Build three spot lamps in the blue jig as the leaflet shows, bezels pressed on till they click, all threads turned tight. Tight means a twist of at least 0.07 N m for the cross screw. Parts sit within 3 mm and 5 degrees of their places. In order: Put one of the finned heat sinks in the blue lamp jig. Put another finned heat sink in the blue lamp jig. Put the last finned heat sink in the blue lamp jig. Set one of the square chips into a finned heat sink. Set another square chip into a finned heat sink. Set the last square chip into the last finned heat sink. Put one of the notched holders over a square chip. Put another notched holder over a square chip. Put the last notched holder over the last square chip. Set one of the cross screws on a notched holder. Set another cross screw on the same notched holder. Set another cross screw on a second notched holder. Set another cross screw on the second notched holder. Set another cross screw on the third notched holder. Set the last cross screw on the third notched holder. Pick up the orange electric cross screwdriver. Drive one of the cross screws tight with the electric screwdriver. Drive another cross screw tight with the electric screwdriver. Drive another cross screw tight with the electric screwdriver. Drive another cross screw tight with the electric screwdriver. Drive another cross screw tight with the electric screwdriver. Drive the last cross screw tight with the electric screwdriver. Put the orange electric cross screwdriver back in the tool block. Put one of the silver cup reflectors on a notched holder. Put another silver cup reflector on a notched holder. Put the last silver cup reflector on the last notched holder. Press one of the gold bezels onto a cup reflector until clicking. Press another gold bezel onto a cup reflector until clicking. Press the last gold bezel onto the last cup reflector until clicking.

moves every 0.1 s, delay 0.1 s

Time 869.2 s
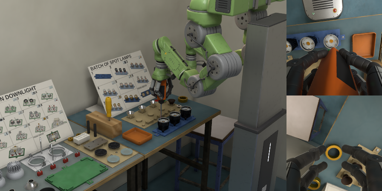C523 R568719809500600500478500402028t518478647i518522646m482522646r482478646e611663745 L521696714500600504423502437017t521515644i518481645m482483645r482517645e560657649

hold
hold
L500499499
hold
L501501498
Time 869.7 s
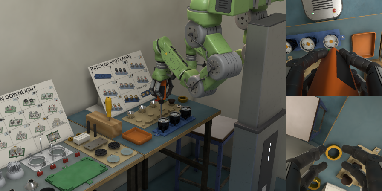C523 R569719809500600500478500402028t518478647i518522646m482522646r482478646e611663745 L522697714500600504422502437017t521515644i518481645m482483645r482517645e560658649

L504504496
L504507496
L502509498
L501511499
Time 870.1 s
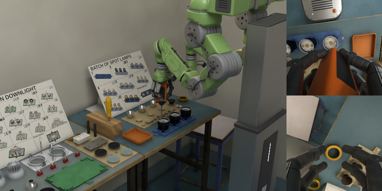C523 R569719809500600500478500402028t518478647i518522646m482522646r482478646e611663745 L522699713500600504422502437017t521515644i518481645m482483645r482517645e561659648

L501514499
L501516499
L500516499
L500515499
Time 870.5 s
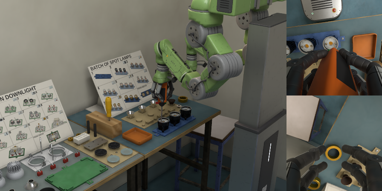C523 R569718808500600500478500402028t518478647i518522646m482522646r482478646e611663745 L523699713499600504422502437018t521515644i518481645m482484645r482517645e561659648

L500514499
L500512499
L500511498
hold
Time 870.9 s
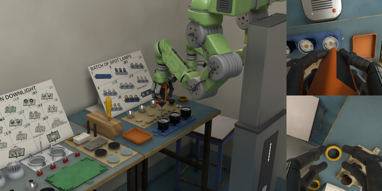C523 R569719809500600500478500402028t518478647i518522646m482522646r482478646e611663745 L522700713499600503422502437018t521515644i518481645m482484645r482517645e561659648

L501510499
L501510499
hold
L501511499
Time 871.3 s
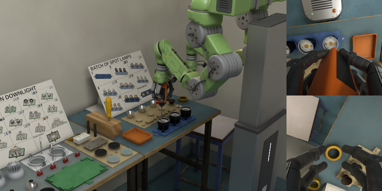C523 R569719809500600500478500402028t518478647i518522646m482522646r482478646e611663745 L522700713499600503422502437018t521515644i518481645m482484645r482517645e561659648

hold
hold
hold
hold
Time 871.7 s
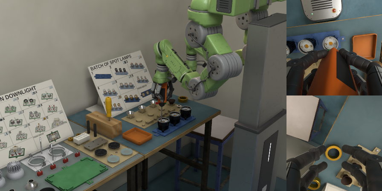C523 R569719809500600500478500402028t518478647i518522646m482522646r482478646e611663745 L522700713499600503422501437018t521515644i518481645m482484645r482517645e561659648

L500511498
hold
hold
L501511499
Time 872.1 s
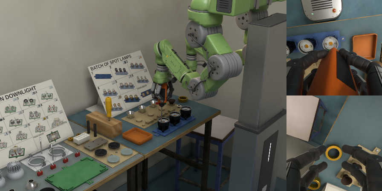C523 R569719809500600500478500402028t518478647i518522646m482522646r482478646e611663745 L522700713499600503422502437018t521515644i518481645m482484645r482517645e561660648

hold
hold
L500511499
hold
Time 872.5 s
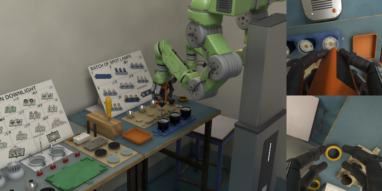C523 R569719809500600500478500402028t518478647i518522646m482522646r482478646e611663745 L522700713499600503422502437018t521515644i518481645m482484645r482517645e561660648

hold
L501512499
hold
hold
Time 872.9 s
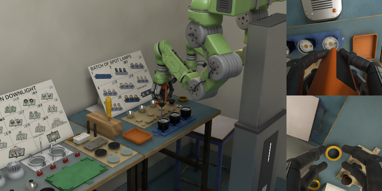C523 R569719809500600500478500402028t518478647i518522646m482522646r482478646e611663745 L522700713499600503422502437018t521515644i518481645m482484645r482517645e561660648

L500511499
hold
hold
hold
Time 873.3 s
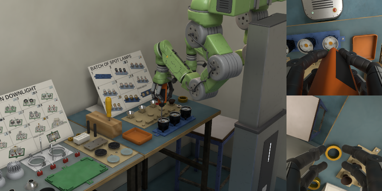C523 R569718809500600500478500402028t518478647i518522646m482522646r482478646e611663745 L522700713499600504424502435017t522514644i518481645m482484645r482517645e561660648

hold
L501508499500495499500
L501506499500487499500
L501504499500484500500
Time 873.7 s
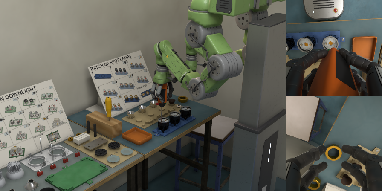C523 R569719809500600500478500402028t518478647i518522646m482522646r482478646e611663745 L522700713499600504429502430017t522515644i518481645m482484645r482517645e561659648

L501502499500485500500
L500500499500491500500
L500498499
L501493499
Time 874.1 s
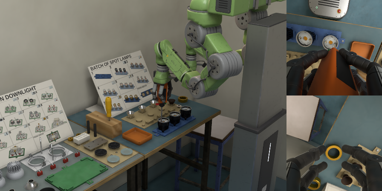C523 R569719809500600500478500402028t518478647i518522646m482522646r482478646e611663745 L522700713499600503443501418017t521515644i518481645m482484645r482517645e561658647

L499487499501500500500
Re500499500 L491480501500498500500e494497510
L480478505500496500500e487498520
L465485510500494500500e480497528
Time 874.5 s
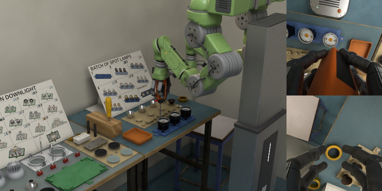C523 R569719809500600500478500402028t518478647i518522646m482522646r482478646e611663745 L519694714499600503444502417017t521515644i518481645m482484645r482517645e560656649

L452494514500491500500
L444498516500490501500
L441499516500489501500
L440500515501489501500e461491530
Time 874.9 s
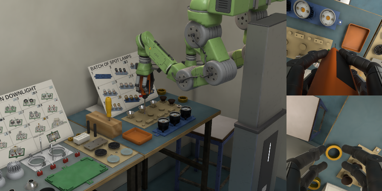C523 R569719809500600500478500402028t518478647i518522646m482522646r482478646e611663745 L498692721499600502456502410017t521515644i518481645m482484645r482517645e549655663

L440500513501488502500
L439500510501487502500
L439500507501485502500
L439501502501484502500
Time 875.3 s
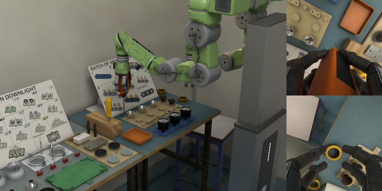C523 R569719809500600500478500402028t518478647i518522646m482522646r482478646e612662745 L471693727500600502474502404017t521515644i518481645m482484645r482517645e531651676

L439501498501483502500
L445501495501484502500
L454500494501486503500
L469499495501490503500
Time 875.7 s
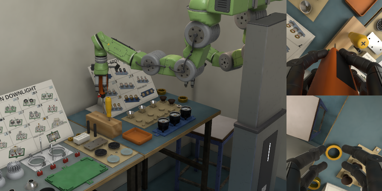C523 R568719809500600500478500402028t518478647i518522646m482522646r482478646e612662745 L446695727499600501497501400017t521515644i518481645m482484645r482517645e512644683

L484498497501494502500
L495498499
hold
hold
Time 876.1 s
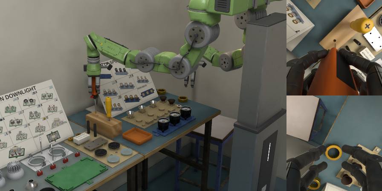C523 R568719809500600500478500402028t518478647i518522646m482522646r482478646e612662745 L439695726498600502505502400017t521515644i518481645m482484645r482517645e506641684

L501498500500500501500
L501499500
L504500500
L507502500
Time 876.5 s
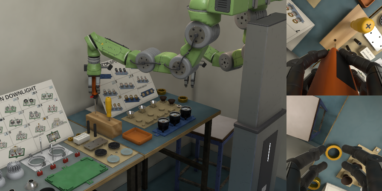C523 R568719809500600500478500402028t518478647i518522646m482522646r482478646e612662745 L439695726497600502505502400017t521515644i518481645m482484645r482517645e506641684

L507506500
L506509500
L504508500
L502505500
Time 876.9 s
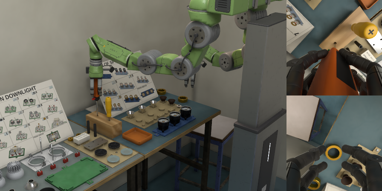C523 R569719809500600500478500402028t518478647i518522646m482522646r482478646e612662745 L441698726497600502505502400017t521515644i518481645m482484645r482517645e508644684

hold
L501499499
hold
hold
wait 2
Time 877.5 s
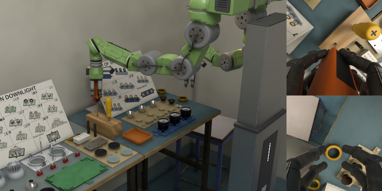C523 R569719809500600500478500402028t518478647i518522646m482522646r482478646e612662745 L441700727497600502505502400017t521515644i518481645m482484645r482517645e508645684

hold
L502498500
hold
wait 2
L501502499
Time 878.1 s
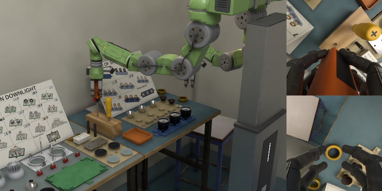C523 R568719809500600500478500402028t518478647i518522646m482522646r482478646e612662745 L442700727497600502505502400017t521515644i518481645m482484645r482517645e509645684

L501508499
L502516499
L502521499
L501522499
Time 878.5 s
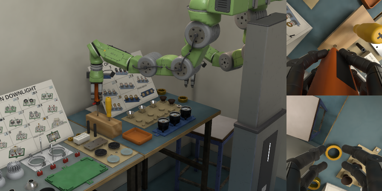C523 R568719809500600500478500402028t518478647i518522646m482522646r482478646e612662745 L442705727497600502505502400017t521515644i518481645m482484645r482517645e509646684

L501519499
L501512499
L502506500
hold
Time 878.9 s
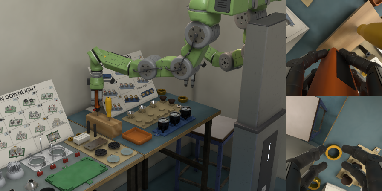C523 R568719809500600500478500402028t518478647i518522646m482522646r482478646e612663745 L441713727497600502505502400017t521515644i518481645m482484645r482517645e509650684

hold
L501498499
hold
R500500499 L501499499t498475486i499539478m499536478r499463478
R494501497500502500500 Lt499491497i500515495m500514495r500486495
R486502493500504500500 Lt500501500i500500501m500499500r500500501
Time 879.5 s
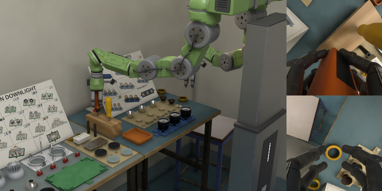C523 R568719809500600500478500402028t518478647i518522646m482522646r482478646e612663745 L442714727497600502505502400018t521515644i518481645m482484645r482517645e509650684

R470505487500508501500 Lt500501500i500499500m500499500r500501500
R456508482500513501500 Lt500501500i500499500m500499500r500501500
R447509479500515500500 Lt499501499i500499499m500499499r500502499
R442510476500516500500 L501499500t499506500i500495500m500494500r500506500
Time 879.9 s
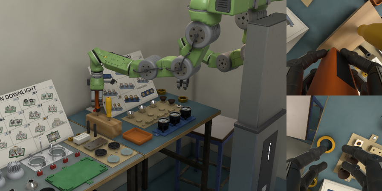C523 R556721804500600500466500406028t518478647i518522646m482522646r482478646e607664746 L442713726497600502505502400023t522517645i518479646m482481646r482519646e509650684

R441510476500517501500 Lt498515501i500487500m500486500r500514500
R442509476500517501500 L501498499t498519501i500484500m500482500r500516500
R448508478501515501500 L501494499t498512501i500490500m500489500r500510500
R455507481501513502500 L502489499t498504500i500497500m500496500
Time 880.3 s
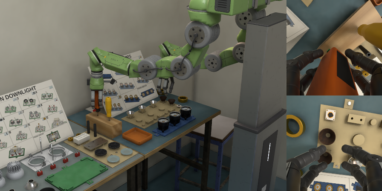C523 R530726795501600499444500417028t518478647i518522646m482522646r482478646e592663749 L442713727497600502505502400046t520530646i518469646m482470646r482530646e509650684

R470505487500509502500 L502481499t499499501r500500501
R485502493500505502500 L502474499
R495500498 L502469500
L502469500e496488503
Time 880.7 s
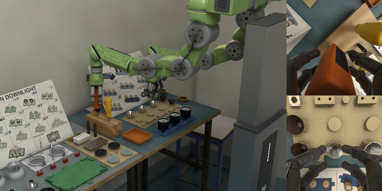C523 R515729789501600500433501426028t518478647i518522646m482522646r482478646e582661750 L441706726497600502505502400053t519534647i518466646m482465646r482534647e509647683

L501469500e495488503
L501469500
L501470500
L503471499
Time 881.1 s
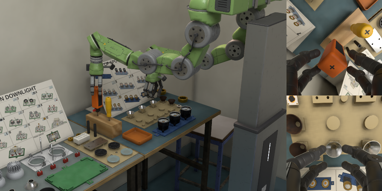C523 R515729789500600500433500426028t518478647i518522646m482522646r482478646e582661750 L442693726496600502505502400053t519534647i518466646m482466646r482534647e508642684

R501499499 L513475498500502499500
L526482496499504499500
L539493495499506499500
L549504494499507498500
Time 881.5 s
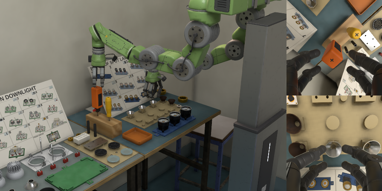C523 R515729789500600500433500426028t518478647i518522646m482522646r482478646e582661750 L447682726497600502502502400053t519534647i518466646m482466646r482534647e512638683

L551516493498508498500
L547525493498507498500
L537535495499506498500
Re499498501 L526543496499504498500e518529491
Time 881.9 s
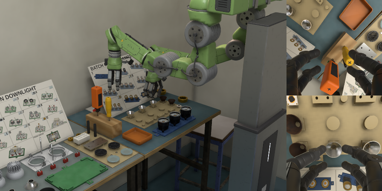C523 R515729789500600500433500426028t518478647i518522646m482522646r482478646e582661750 L467688722498600501491501400053t519534647i518466646m482466646r482534647e527645676

L517546498499503498500
L511545498
L506541499
L504535499
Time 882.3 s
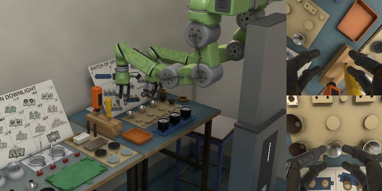C523 R515729789500600500433500426028t518478647i518522646m482522646r482478646e582661750 L475707721500600500487500401053t519534647i518466646m482466646r482534647e534657673

L502523499
L502513499
L501505500
L501501500
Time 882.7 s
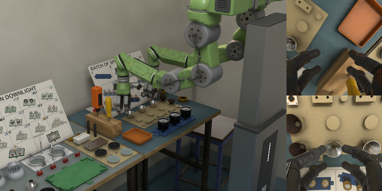C523 R515729789500600500433500426028t518478647i518522646m482522646r482478646e582661750 L476719721500600500487500401053t519534647i518466646m482466646r482534647e535662672

hold
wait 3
R502499500
hold
hold
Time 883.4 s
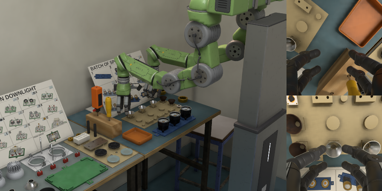C523 R515729789500600500433500426028t518478647i518522646m482522646r482478646e582661750 L476719721500600500487500401053t519534647i518466646m482466646r482534647e535662672

R501500500
hold
hold
R501503500
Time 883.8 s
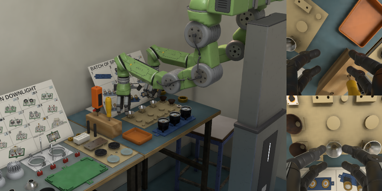C523 R515729789500600500433500426028t518478647i518522646m482522646r482478646e582661750 L476719721500600500487500401053t519534647i518466646m482466646r482534647e535662672

R502508500
R502512500
R501513500500500500500
R501511500
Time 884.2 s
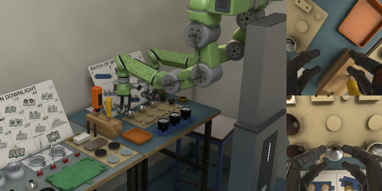C523 R515733790500600500433500426028t518478647i518522646m482522646r482478646e582662750 L476719721500600500487500401053t519534647i518466646m482466646r482534647e535662672

R501506500
hold
R501500499
hold
hold
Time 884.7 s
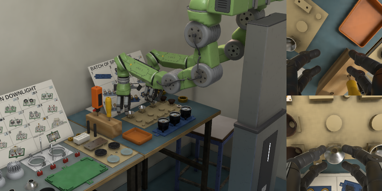C523 R515736790500600500433500426028t518478647i518522646m482522646r482478646e581662751 L476719721500600500487500401053t519534647i518466646m482466646r482534647e535662672

Rt500503500i500498500m500498500r500502500
Rt500508500i500492500m500492500r500508500
Rt500511500i500489500m500489500r500511500
Rt500502499i500497499m500497499r500503499
Rt500506498i500492497m500492497r500508497
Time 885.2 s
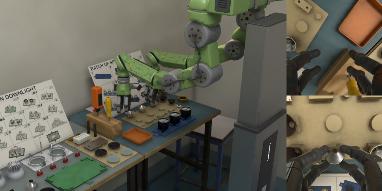C523 R515736790500600500433500426016t518485647i518516646m482516646r482483646e581662751 L476719721500600500487500401053t519534647i518466646m482466646r482534647e535662672

Ri500492497m500492497r500508497
R501498499
R501494499
R502488499
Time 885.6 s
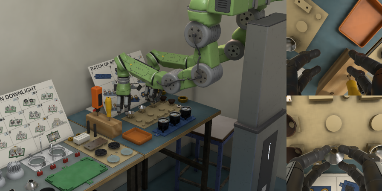C523 R515736790500600500433500426013t519486646i518515646m482515646r482484646e581662751 L476719721500600500487500401053t519534647i518466646m482466646r482534647e535662672

R505479497
R510473493
R519473484
R528477475
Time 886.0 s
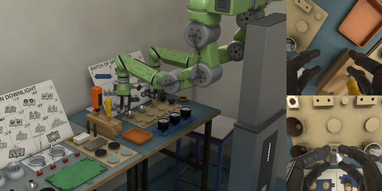C523 R517728788499600500433500426013t519486646i518515646m482515646r482484647e584662749 L476719721500600500487500401053t519534647i518466646m482466646r482534647e535662672

R536484468
R542489464
R545492462
R545494461
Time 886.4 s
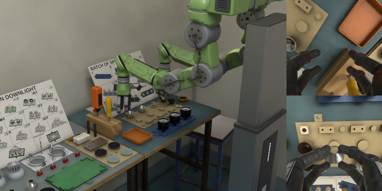C523 R531720775499600501433500426013t519486646i518515646m482515646r482484647e600666738 L476719721500600500487500401053t519534647i518466646m482466646r482534647e535662672

R545494461
R542495462
R537498468
R529502475e530497488
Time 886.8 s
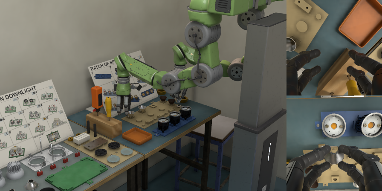C523 R549717758499600501433500426013t519486646i518515646m482515646r482484647e620668727 L476719721500600500487500401053t519534647i518466646m482466646r482534647e535662672

R517505485
R507506494
R503504498
hold
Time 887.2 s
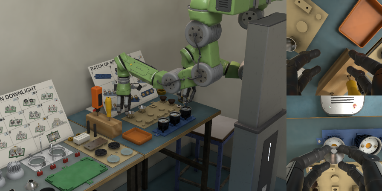C523 R557718751499600500433500426013t519486646i518515646m482515646r482484647e629668724 L476719721500600500487500401053t519534647i518466646m482466646r482534647e535661672

R501500499
hold
hold
hold
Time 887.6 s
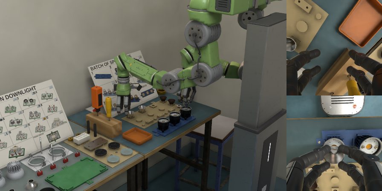C523 R557719751500600500433500426013t519486646i518515646m482515646r482484647e629668724 L476719721500600500487500401053t519534647i518466646m482466646r482534647e535661672

R501503500
R500506500
R500509499
R501510499
